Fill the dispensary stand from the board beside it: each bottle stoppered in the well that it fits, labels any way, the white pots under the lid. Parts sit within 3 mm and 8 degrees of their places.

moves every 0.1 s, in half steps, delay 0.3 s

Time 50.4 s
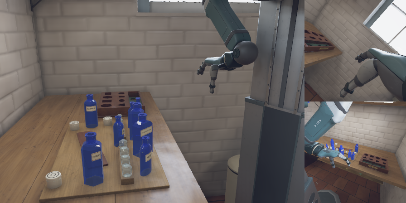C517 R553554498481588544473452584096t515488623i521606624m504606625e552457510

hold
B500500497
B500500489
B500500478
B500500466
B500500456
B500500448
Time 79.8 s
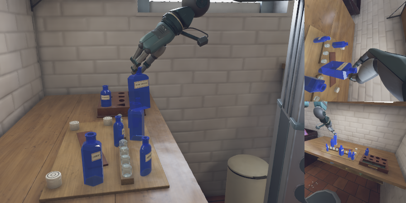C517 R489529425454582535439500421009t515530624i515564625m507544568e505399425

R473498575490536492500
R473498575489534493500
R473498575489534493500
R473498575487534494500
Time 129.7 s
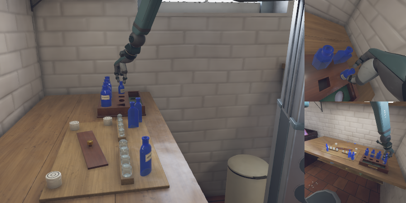C517 R459564562499600500431500572018t515524624i515569626m507543574e520442505

R537482411490512511500
R537492404490512511500
R539496403490510511500
R539498403490510511500
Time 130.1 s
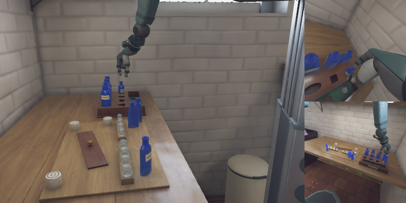C517 R464555549494600496435499576018t515524624i515569626m507543574e518425503

R538498401490510511500
R538498401490508511500
R538498401491506512500
R538500401491506512500
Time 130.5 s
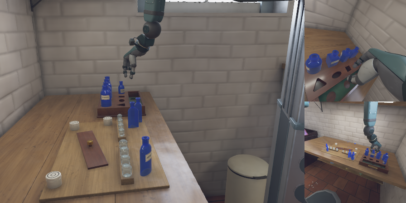C517 R472553528485598490442499581018t515524624i515569626m507543574e516417499

R539502403490504511500
R535508408490502511500
R530516416493500511500
R526526432494498509500
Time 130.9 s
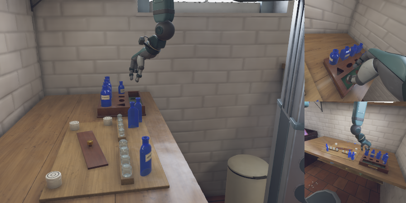C517 R480553510476596485446499584018t515524624i515569626m507543574e512415493

R519532451496498505500
R509530469498498504500
R504520483
R502510492498500501500
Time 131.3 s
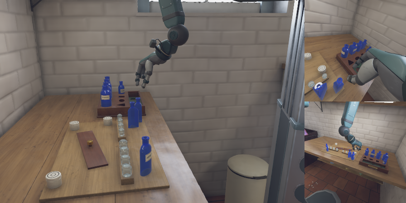C517 R488556490468592479447500585018t515524624i515569626m507543574e507422488

hold
hold
hold
R490516495500496500500
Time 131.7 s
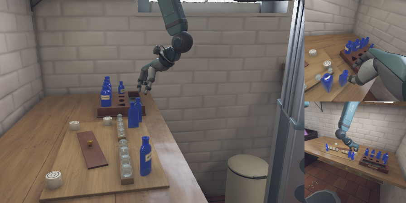C517 R489560485466591478446500584018t515524624i515569626m507543574e505428486

R482534490500494500500
R481540488500494500500
R485534491500496500500
R491520494
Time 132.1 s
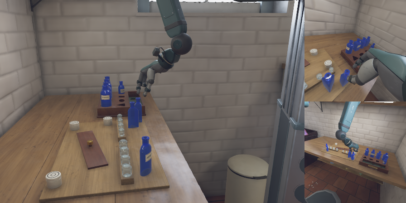C517 R488563484466591477445500583018t515524624i515569626m507543574e504430485

hold
hold
hold
Rt500505500i500493500
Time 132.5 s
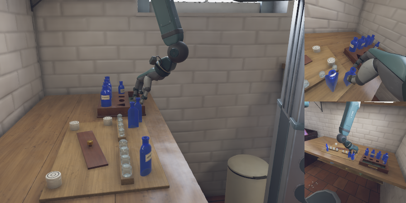C517 R485569482467591476443500582018t515524624i515569626m507543574e503436483

hold
Rt500505500i500493499
Rt500505500i500492499
Rt500504500
Rt500504500i501495500
Rt500502499i500499499
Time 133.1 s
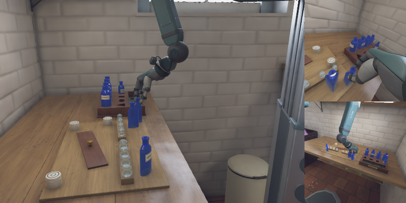C517 R485568482467591476443500582011t515528624i515564626m507543574e503436483

Rt500501499m500500499
hold
Rm500500498
Ri500499500
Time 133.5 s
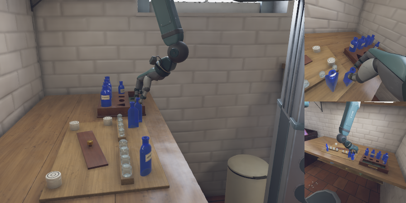C517 R485568482467591476443500582006t515531625i516559626m507543574e503436483

hold
hold
R499490503
R499478506
R494460513502500499500
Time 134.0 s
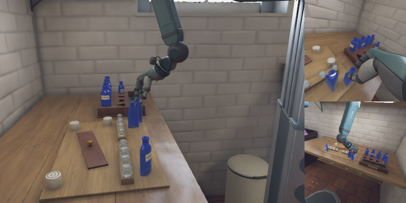C517 R485569482467591476443500582007t515530624i516560625m507544572e503436483

R488444526502502496500
R480442548502504496500
R472448564504504495500
R463462581506504491500
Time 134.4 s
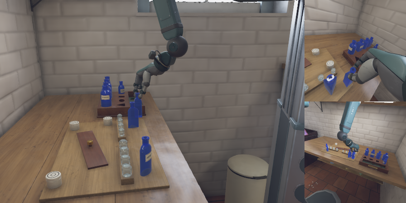C517 R484562485467592477443500582007t515530624i516560625m507544572e503431483

R457476594505502490500
R457486602505502490500
R456492604508500490500
R457494606508498490500
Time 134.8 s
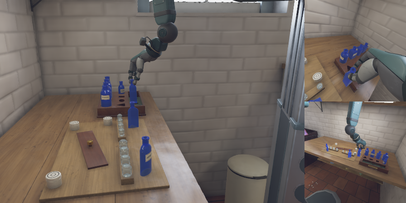C517 R478553500471594481445500584007t515530624i516560625m507544572e508417488

R458496603506498491500t501501500
R460500600506498491500
R463506593506496491500
R470516577506496494500
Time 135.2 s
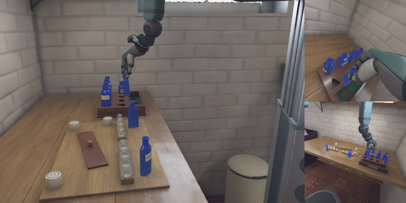C517 R468551522479597486445500583007t515530624i516560625m507544572e513415495

R477524559504498495500t500502500
R485522537503498498500
R494516520
R498508508i500498500
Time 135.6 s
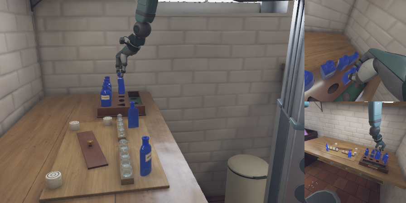C517 R461553539484598489443501582007t515530624i516560625m507544572e516421500

hold
hold
hold
R501502502
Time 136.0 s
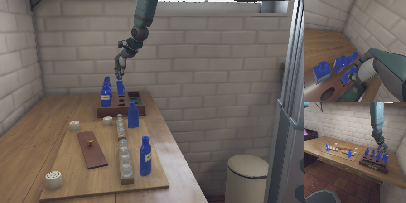C517 R459557544486598490443500582006t515530625i516560626m507544572e516427501

R502504503
R504506507500500500500
R504506507
R503506505500502500500
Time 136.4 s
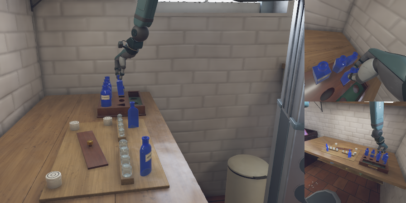C517 R459557544485598490443500582006t515530625i516560626m507544572e516427501

R503506505
R499508503
R496508500
R497506499
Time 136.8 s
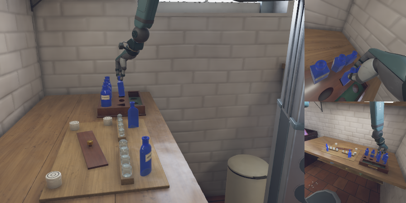C517 R459558545486598490443500582006t515530625i516560626m507544572e516429502

R497506499
R500510500
R502516499
hold
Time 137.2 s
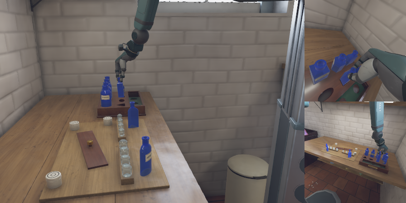C517 R459560546485598490443500582006t515530625i516560626m507544572e516431502

hold
R500500500
hold
hold
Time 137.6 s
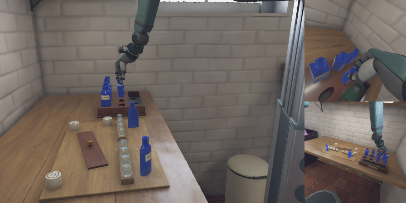C517 R459563546485598490443500582006t515530625i516560626m507544572e516433502

hold
R507508500
R513518502
R509522504
R504520502
R502516499
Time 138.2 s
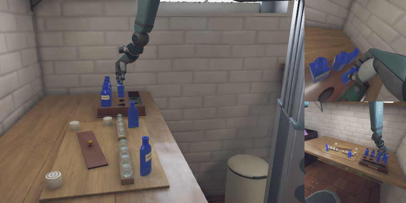C517 R459563546485598490443500582006t515530625i516560626m507544572e516434502

R500510500
hold
hold
hold
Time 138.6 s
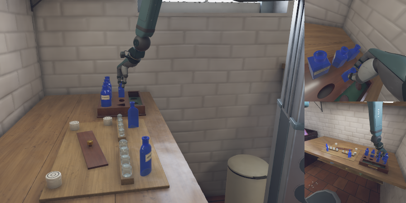C517 R461568546486599490443500583006t515530625i516560626m507544572e517438503

hold
hold
R502502499
hold
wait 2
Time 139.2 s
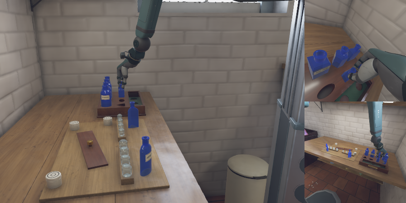C517 R461568546486599491444500583006t515530625i516560626m507544572e517438503

Rt500501500i500499500
Rt500499500i500499500
Rt500498500i500502500
Rt500495500i500504500
Rt500492500i499511500m500500501
Rt500496500i499509500
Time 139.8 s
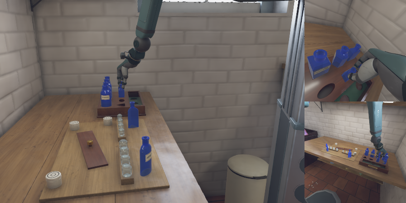C517 R461568546486599491444500583007t515530625i515560626m507544572e517438503

Rm500500502
hold
hold
Ri500500499
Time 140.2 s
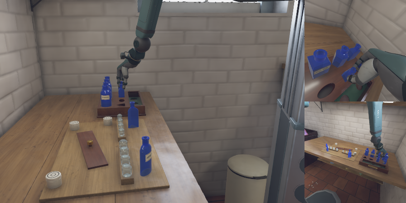C517 R461569546486599490444500583018t515524625i515569626m507544573e517438503

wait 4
R500488500
R501476497
R502458487501496497500
R505446474502492496500
R509440454504488495500
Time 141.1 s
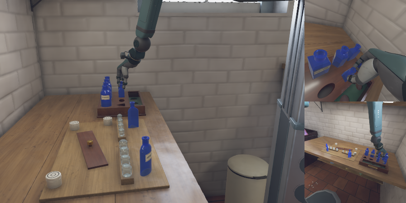C517 R461568546486599490444500583018t515524625i515570625m507544574e517438503

R515446432505482492500
R517462412506474491500
R520478399508470490500
R521490393510466489500
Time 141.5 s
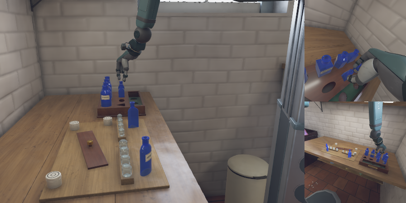C517 R462559542487599491440500580018t515524625i515570625m507544574e516425501

R520496391510464489500
R521500393511464491500
R521500393510464494500
R520500396510464494500
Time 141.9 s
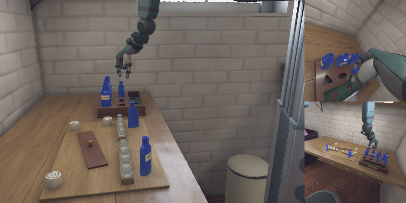C517 R467551520496600497423499564018t515524625i515570625m507544574e512414493

R520498399510464494500
R519498401511464495500
R520500403510464496500
R521500405511464498500
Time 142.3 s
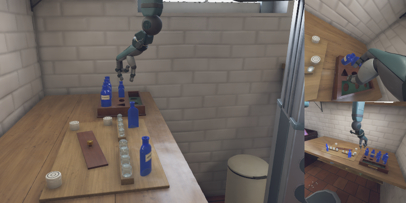C517 R473551498502600505409500541018t515524625i515570625m507544574e507411483

R520500406511462498500
R519500409511462498500
R520500410509464499500
R521500412510464501500
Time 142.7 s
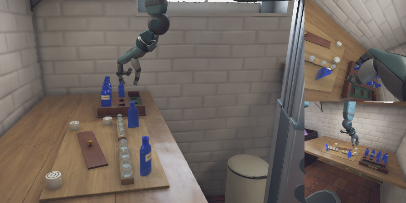C517 R477550478502599514401499515018t515524625i515570625m507544574e502410471

R522500414510462501500
R520498415511462503500
R520498415509464504500
R521500416509464504500
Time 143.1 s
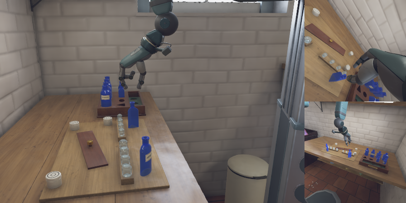C517 R482550460497597523401500487018t515524625i515570625m507544574e499411458

R524502417509464504500
R522500418508464505500
R522498418508462505500
R522500418509462506500
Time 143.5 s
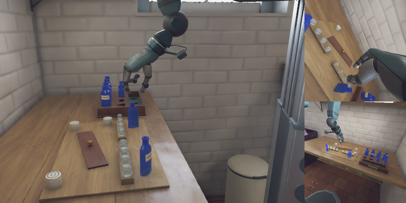C517 R486550442487595528409500459018t515524625i515570625m507544574e497413442

R522500418507462507500
R524500417507464507500
R524500417507464507500
R523502415505464509500
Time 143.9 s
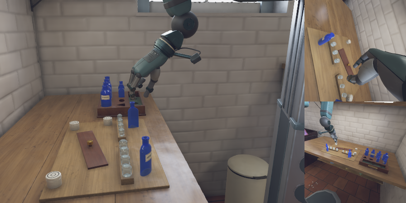C517 R490550425475592529424500435018t515524625i515570625m507544574e499415426

R525506414505464509500
R525514419504466510500
R523526427504468510500
R517536440502476508500
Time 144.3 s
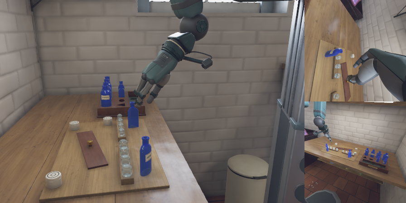C517 R494550408462589525444500417018t515524625i515570625m507544574e504417409

R514542454500482504500
R510536470501490502500
R507524484500494500500
R504512495
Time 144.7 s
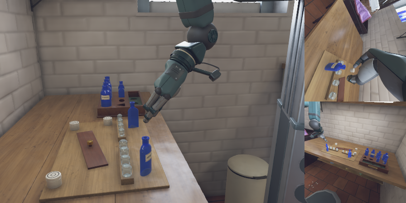C517 R498555392451585518465500406018t515524625i515570625m507544574e510423396

hold
hold
hold
hold
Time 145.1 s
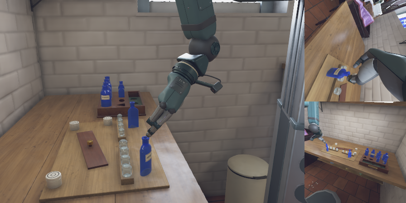C517 R500561388450585516470500405018t515524625i515570625m507544574e512429393

hold
R498498501
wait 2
R500500500
hold
R498504501
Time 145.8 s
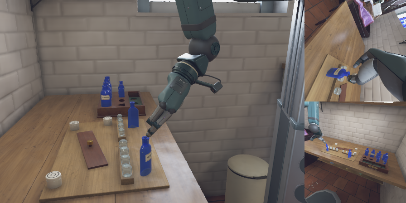C517 R500560388450585516470500405018t515524625i515570625m507544574e512429393

R492518502500502500500
R484534505500504500500
R480540505500504500500
R480534505500504500500
R489518505
hold
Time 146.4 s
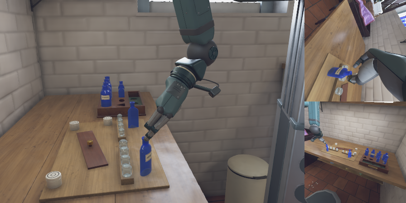C517 R498564389450585517468500405018t515524625i515570625m507544574e511432394

R500500500
hold
Rt500506500i500496501
hold
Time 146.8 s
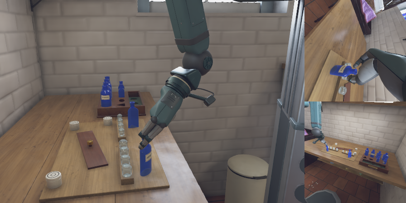C517 R495569389450585518467500406018t515524625i515570625m507544574e510437395

Rt500506500i500495500
Rt500505500i501493500
Rt500505500i501493500
Rt500505500i501494500
Rt500501499i500497499
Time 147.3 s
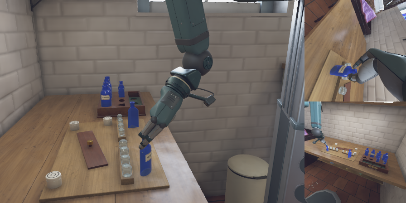C517 R495569389450585518467500406010t515530625i515566626m507544574e510437395

Rt500502499i500497499m499500499
hold
Rm500500498
hold
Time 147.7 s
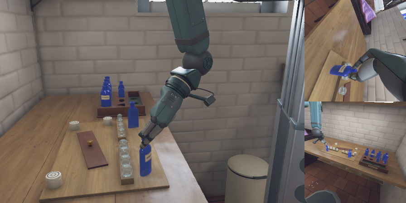C517 R495569389450585518467500406005t515532625i516561626m507544574e510437395

hold
R499490503
R499478506500502500500
R494460513499506498500
R490444522498512497500
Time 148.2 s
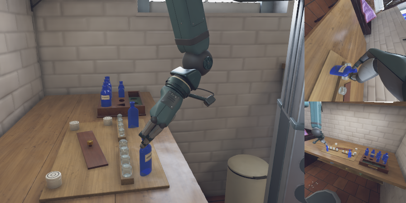C517 R495569389450585518467500406006t515532625i515561626m506544572e510437395

R483440537496518493500
R477444550496524490500
R471456560495530489500
R468468567493534488500
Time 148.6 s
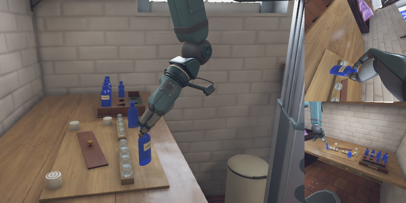C517 R494561392452586519462500407006t515532625i515561626m507544572e508428398

R467478569493536488500
R469484568492536491500
R472486569492536491500
R472486569492536491500
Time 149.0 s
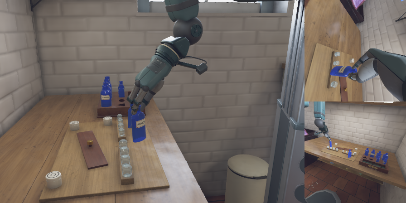C517 R489551404464590524443500418006t515532625i515561626m507544572e504416409

R471486567490536492500
R473486566490536492500
R474488565489536493500
R476488564490536495500
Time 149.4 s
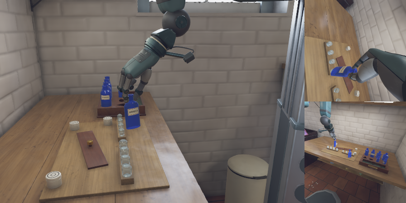C517 R483548418478594526424500435006t515532625i515561626m507544572e501410422

R477490566490534495500
R479490565488534496500
R479488565486536497500
R480490564486536497500
